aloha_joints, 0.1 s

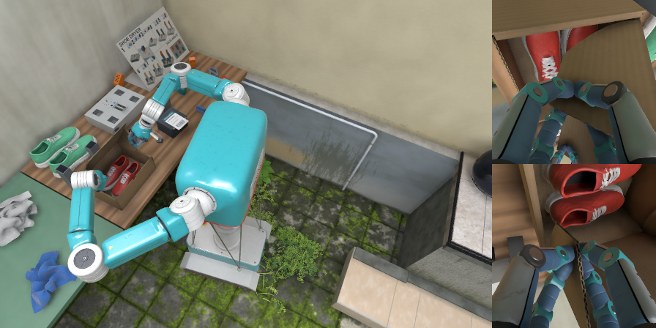R joints 75 38 -60 122 58 -86 60, 435 -35 193, 45 29 -85, 70 47 53, 3, tips 0 -8 122, 9 0 124, 0 8 124, -11 0 123. L joints 72 69 -63 115 -91 59 97, 480 181 189, 29 -43 -85, 83 56 0, 5, tips 0 8 123, 8 0 122, 0 -11 124, -9 0 123. Torso joints 410. Base. Camera -215 656 1314, 11 -54 -83, -96 -27 5
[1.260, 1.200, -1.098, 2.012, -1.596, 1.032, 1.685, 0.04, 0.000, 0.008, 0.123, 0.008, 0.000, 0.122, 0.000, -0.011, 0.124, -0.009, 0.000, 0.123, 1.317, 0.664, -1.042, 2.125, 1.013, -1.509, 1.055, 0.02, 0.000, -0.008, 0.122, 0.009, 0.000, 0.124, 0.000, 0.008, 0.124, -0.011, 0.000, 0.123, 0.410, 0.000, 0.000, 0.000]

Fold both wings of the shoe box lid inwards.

[1.176, 1.233, -1.117, 2.078, -1.691, 0.948, 1.651, 0.00, 0.000, -0.003, 0.117, -0.006, 0.001, 0.114, 0.000, 0.008, 0.112, 0.007, 0.001, 0.113, 1.267, 0.666, -1.117, 2.190, 0.894, -1.485, 1.061, 0.00, 0.000, 0.000, 0.118, -0.010, 0.002, 0.112, 0.000, -0.009, 0.112, 0.006, 0.002, 0.114, 0.410, 0.000, 0.000, 0.000]
